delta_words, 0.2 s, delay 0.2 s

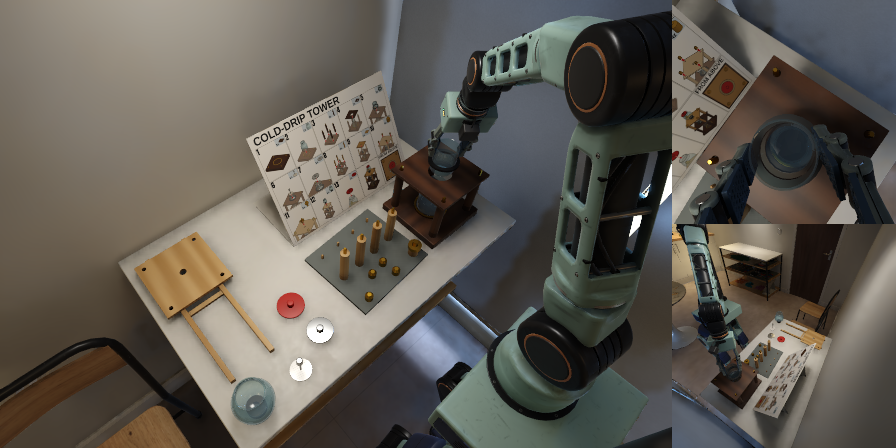R 265 678 738, 0 94 35, 100 0 1, 56. Base. Camera 914, 1 80 60, 100 -1 0

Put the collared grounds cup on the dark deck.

R left 1 down 9 near 1 close 10 B500500500
